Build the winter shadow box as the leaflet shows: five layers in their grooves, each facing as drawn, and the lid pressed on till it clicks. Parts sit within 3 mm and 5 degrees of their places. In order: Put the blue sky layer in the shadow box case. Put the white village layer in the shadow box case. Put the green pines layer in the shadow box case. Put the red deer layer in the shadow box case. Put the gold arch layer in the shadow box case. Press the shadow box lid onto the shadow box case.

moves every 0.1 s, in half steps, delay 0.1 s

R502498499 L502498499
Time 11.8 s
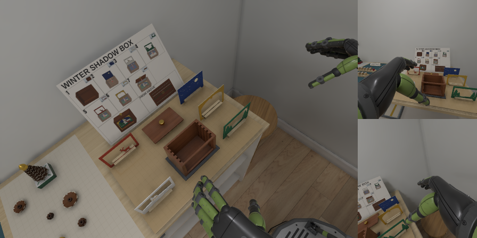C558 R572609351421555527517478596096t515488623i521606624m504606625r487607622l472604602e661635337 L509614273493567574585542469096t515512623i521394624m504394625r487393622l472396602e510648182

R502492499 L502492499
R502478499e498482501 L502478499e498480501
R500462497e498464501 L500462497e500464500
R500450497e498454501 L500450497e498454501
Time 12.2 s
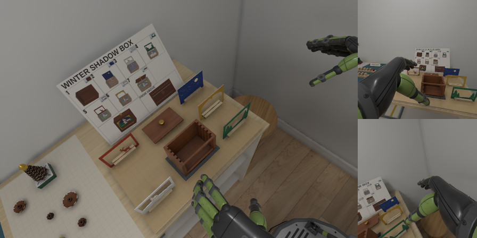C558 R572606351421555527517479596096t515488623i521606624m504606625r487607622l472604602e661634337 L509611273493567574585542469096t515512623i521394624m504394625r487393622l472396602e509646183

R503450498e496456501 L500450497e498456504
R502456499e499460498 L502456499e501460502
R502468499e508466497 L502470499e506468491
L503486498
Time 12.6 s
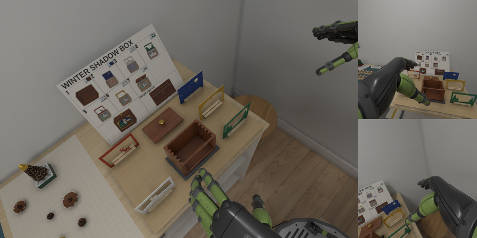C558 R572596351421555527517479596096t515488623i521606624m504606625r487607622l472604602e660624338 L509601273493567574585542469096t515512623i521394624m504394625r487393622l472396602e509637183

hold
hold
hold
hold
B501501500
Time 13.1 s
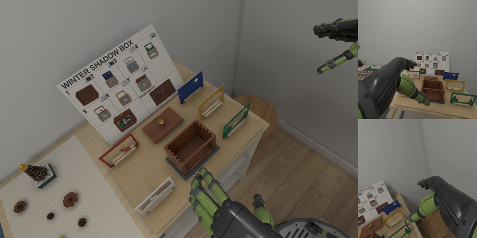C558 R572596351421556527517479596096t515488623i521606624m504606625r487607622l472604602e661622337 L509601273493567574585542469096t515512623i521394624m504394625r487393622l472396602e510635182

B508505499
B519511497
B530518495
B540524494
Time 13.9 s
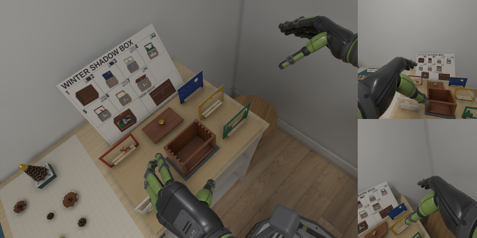C558 R549596359422556528520479596096t515488623i521606624m504606625r487607622l472604602e638622343 L485601282495567574585542467096t515512623i521394624m504394625r487393622l472396602e484635191

B548528492
B543525493
B534520495
B523514497
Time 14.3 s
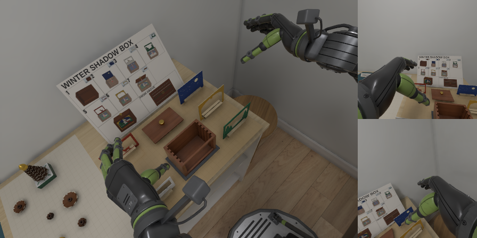C558 R529596367423556530522479595096t515488623i521606624m504606625r487607622l472604602e618622349 L462601292497567574584542465096t515512623i521394624m504394625r487393622l472396602e459635201

B511507498
hold
hold
hold
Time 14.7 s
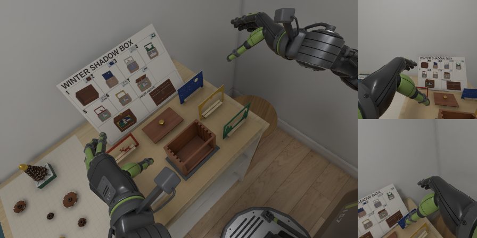C558 R523596369423556531523478595096t515488623i521606624m504606625r487607622l472604602e612622351 L456601294498567574584542465096t515512623i521394624m504394625r487393622l472396602e452634204

hold
hold
hold
hold
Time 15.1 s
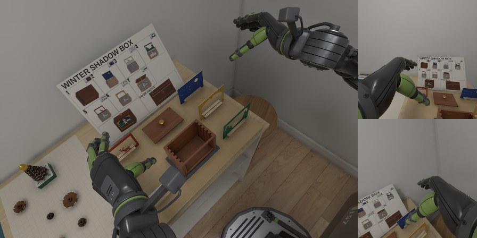C558 R524596370423556531523479595096t515488623i521606624m504606625r487607622l472604602e612622351 L457601295497567574583542465096t515512623i521394624m504394625r487393622l472396602e452635204

hold
hold
hold
E495512
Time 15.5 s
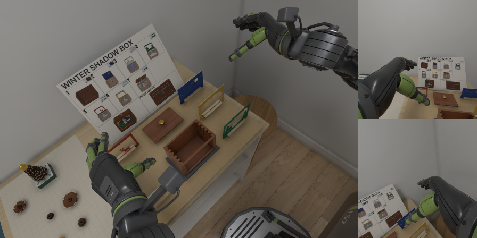C558 R524595369423555531523479595096t515488623i521606624m504606625r487607622l472604602e612622351 L457600295497567574583542465096t515512623i521394624m504394625r487393622l472396602e452635204

E485536
E474564
E469578
E472571
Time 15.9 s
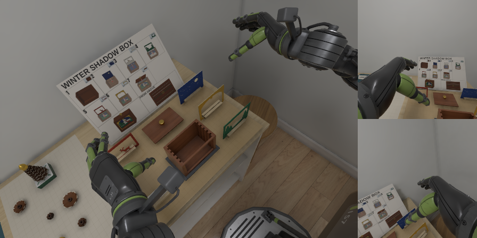C558 R524596370423556531523479595096t515488623i521606624m504606625r487607622l472604602e612622351 L456601295497567574584542465096t515512623i521394624m504394625r487393622l472396602e452635204

hold
hold
hold
hold
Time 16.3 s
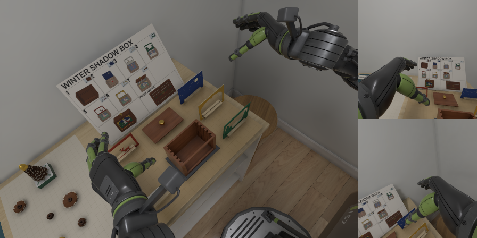C558 R524596370423555531523479595096t515488623i521606624m504606625r487607622l472604602e612622351 L457601295497567574583542465096t515512623i521394624m504394625r487393622l472396602e452635204

hold
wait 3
Ri499500500m500490500r500497501
Ri497500500m500466493r500476499l501488505
Ri495500500m501446471r501442481l504457504
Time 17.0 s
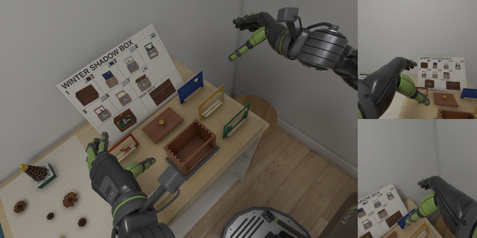C558 R524596370423556531523479595096t515488623i520606624m504599625r487604622l472604603e612622351 L457601295497567574583542465096t515512623i521394624m504394625r487393622l472396602e452635204

Ri495500500m502452457r502441455l507438480
Rm501475463r502464451l505452456
Rr501490469l502480458
Rm501498493r501499490l501498479
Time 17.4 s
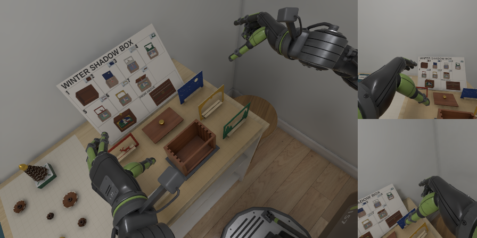C558 R524596370423556531523479595072t515488623i515605624m506544581r489539575l478538574e612622351 L457601295497567574583542465096t515512623i521394624m504394625r487393622l472396602e452635204

Rm501500495r501500497
Rr501500498l501500498
Rr500500498
Rr500500498l500500498
Li499500500m500513500r500505501
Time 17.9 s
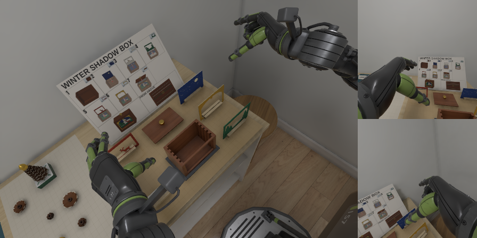C558 R524596370423556531523479595072t515488623i515605624m507544575r490539569l479538561e612622351 L457601295497567574583542465096t515512623i521394624m504394625r487393622l472396602e452635204

Rr500500499l500501499 Li496500500m500539491r500528499l501515506
Rr500501499 Li495500500m501556468r501560478l505546502
Rl500501499 Li496500500m502545454r502557452l507562477
Rr500501499 Lm502521461r505532448l506545453
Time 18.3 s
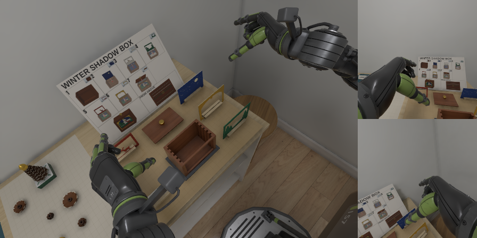C558 R524596370423556531523479595072t515488623i515605624m507544575r490540567l479539560e612622351 L457601295497567574583542465077t515512623i517395624m505446604r486443610l474431608e452635204

Ll503516461
Ll500500480
Lr500500498l501500496
Ll501500497
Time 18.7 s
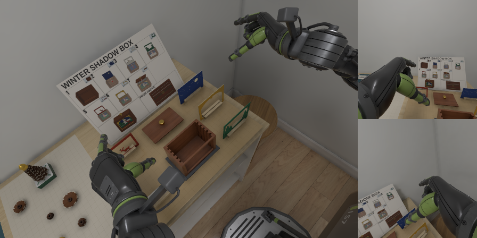C558 R524596370423556531523479595072t515488623i515605624m507544575r490540566l479539559e612622351 L457601295497567574583542465072t515512623i516395624m506457575r490460567l478461562e452635204

hold
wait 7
R492506506500494494500t500502501i500496501 L501508496494502497500t500498501i499504501
R479518514498488490500t500512502i500483502 L500520492487504496500t500488501i499517501
R469528523498482485500t500512501i500483501 L499534489481506497500t500488501
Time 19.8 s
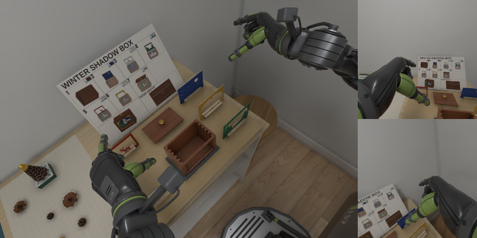C558 R523596370423557530521478595071t515488623i515604624m507544575r490540566l479539559e612622351 L457601294498569573584541463071t515512623i515396624m506457575r490460567l479461560e452634204

R462534527498478482500t500512500i500487500 L498542487476506494500t500487501i500512500
R456538533498476479500t500507500i500489500 L496550486471508493500i500513500
R453542533499474477500i500487500 L498552485470510492500t500495498i500513500
R453542533499472477500t500504498i500488500 L498554485470510492500t500491499i500512500
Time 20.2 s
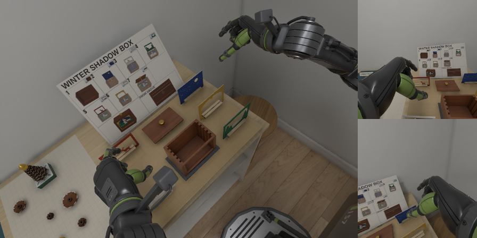C558 R515604376428567517503479598046t515503626i515585625m507544575r490540566l479539559e611622351 L456611292504580560583531453046t515497625i515416625m506457575r490460567l479461560e451633200

R452542535496472478500t500509500i500495500 L498558485469508493500t500489500i500505500
R452542535496472478500t500511500i500496500 L498566485470508494500t500488500i500504500
R451542534499472477500t500512500e461484508 L499574486471508493500t500489500
R451542534499474477500t500510500 L499578489477506495500t500498500i501505500r500499499l500500499
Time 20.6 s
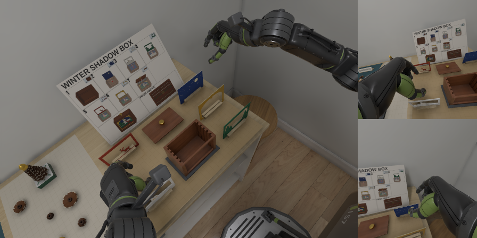C558 R505614383439579502480483596032t515511625i515574625m507544575r490540566l479539559e605621352 L456625288512591540581514442029t515485624i515427625m506457574r490460567l479461560e451633197

R452542532497474476500t500502499i500495499m500500499 L500572492484504497500t501488498i502517497m500500497r500499498l500500498
R452550532497472476500t501512498i502484497m500500497r500500497l500500498 L500554494493502499500t500497500i500503500m499500500r500499500l500500499
R452558532498474479500t500504499i501496499m499500500r500500499l500499500 L501536496497502500500t501484497i501511497m500500498r500500498l500500499
R460570526499478483500t501516497i502489497m500500498r500500498l500500499 L501518499t499503501i499491501m500500502r500500501l500500501
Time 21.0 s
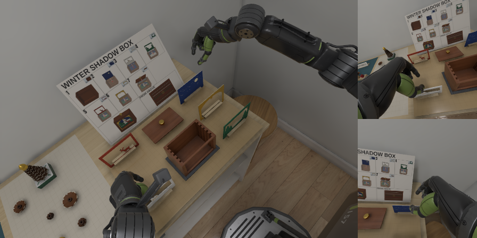C558 R495625390455589489458490590019t516521624i516566624m507544573r490540566l479539559e594617353 L456640286516595528579505439013t516475623i516438624m506457573r490459565l479461559e454636193

R474572517499484489500t499497501i498510502m500500502r500500501l500500501 L501504499m500500501
R488564508500492492500m500500501 Li499490502
R497544503i498510502
R500520500
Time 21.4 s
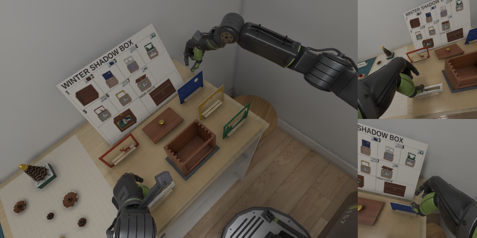C558 R488640394466593483447496585015t515525624i515568625m506544574r490540565l478539559e586618351 L456643286516595527578504438019t515477624i515430625m506457574r490460566l479461560e455637191

R501506499
hold
hold
hold
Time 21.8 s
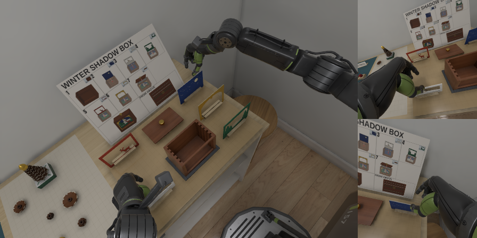C558 R488643395466593483447496585020t515522624i515571625m506544574r490540566l478539559e586620350 L456643286516595527578504438020t515478624i515429626m506457574r490459566l479461560e455637191

hold
R503496497
R503494497 L504496498
hold
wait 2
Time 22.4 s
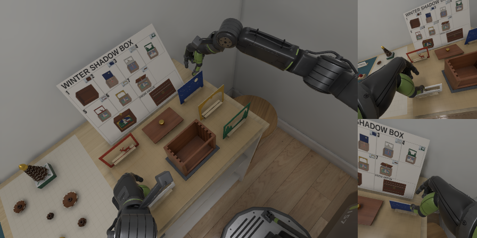C558 R488643394466593483447496585020t515522624i515571625m506544574r490540566l478539559e586620351 L456642286516595527578504438020t515478624i515429626m506457574r490459566l479461560e455637192

R500514492t500505500i500495500
R498530485500498503500
R498542482t500505500i500494500
R498544487500498503500t500504500i500494500
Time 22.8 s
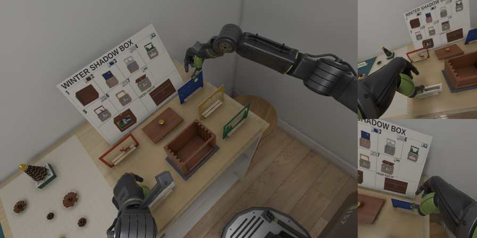C558 R488647392466592483446495584014t515526624i515567626m506544574r490540566l478539559e586622350 L456642286516595527578504438020t515478624i515429626m506457574r490459566l479461560e455637192

R498540490t500504500i500494500
R500532494t500504500i501494500
R501516499t500504500i501494500
Rt500504500i501494500
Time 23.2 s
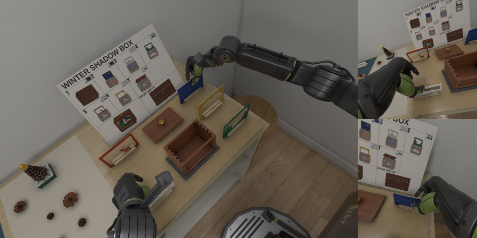C558 R487656391465592483446495584005t515531624i516560626m506544574r490540566l478539559e587626348 L456642286516595527578504438020t515478624i515429626m506457574r490459566l479461560e455637192

Rt500504500i501494500
Rt500504500i501494499
Rt500504500
Rt500504500
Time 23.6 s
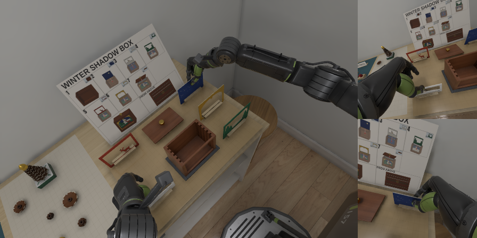C558 R487656391465592483446495584000t515536624i517552625m506544574r490540566l478539559e587626348 L456642286516595527578504438020t515478624i515429626m506457574r490459566l479461560e455637192

Ri500499500
Rt500503499i500497499
Rt500507497i501492497m500500497r500500498l501500498
Rt501510496i502489495r500500497
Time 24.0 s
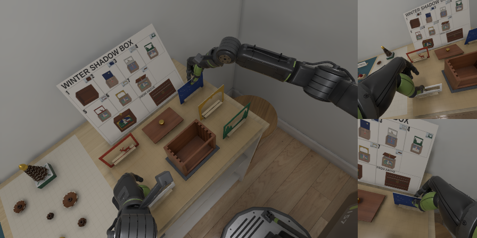C558 R487656391465592483446495584000t515538624i517552625m506544574r490540565l478539559e587626348 L456642286516595527578504438020t515478624i515429626m506457574r490459566l479461560e455637192

R501494499i502490496m500500497l501501497e500492503
R501478499t501510497m500500497r500500497
R503454497m500500497r500500497l500500498
R503430497i501490496m500500497l500500498
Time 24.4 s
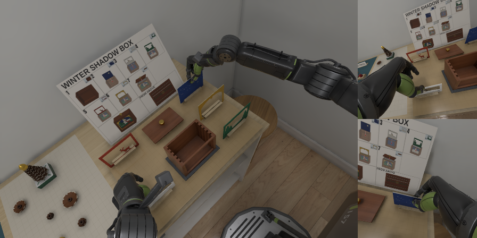C558 R487653391465592483446495584000t515539624i517551625m506544570r491540562l479540556e587625349 L456642286516595527578504438020t515478624i515429626m506457574r490459566l479461560e455637192

R501412499m500500497r499500497l500500498
R503402497
R502398491m500500497r500501497l500501498
R500406473
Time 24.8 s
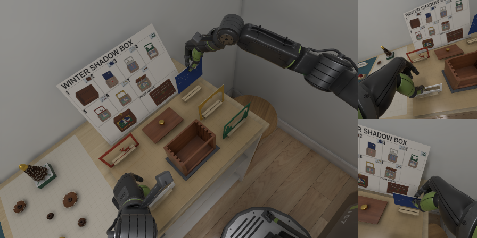C558 R487635391465592483446495584000t515539624i517551625m506544566r490540559l479540554e586618351 L456642286516595527578504438020t515478624i515429626m506457574r490459566l479461560e455637192

R498422449499500501500
R496452424m500501498r500501499l500501498e500490503
R494478408497500503500e503504500
R492496398e501516496
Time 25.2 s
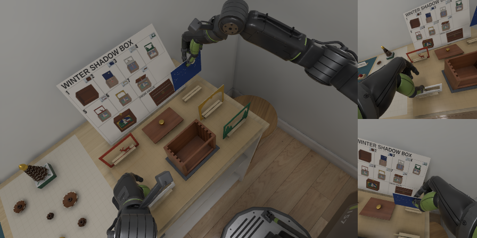C558 R486621379464592483446495584000t515539624i517551625m506545563r490541557l478541551e585613352 L456642286516595527578504438020t515478624i515429626m506457574r490459566l479461560e455637192

R492500398496500502500r499501499e493516493
R492500398496500502500
R492500398496500502500
R492502398496500502500
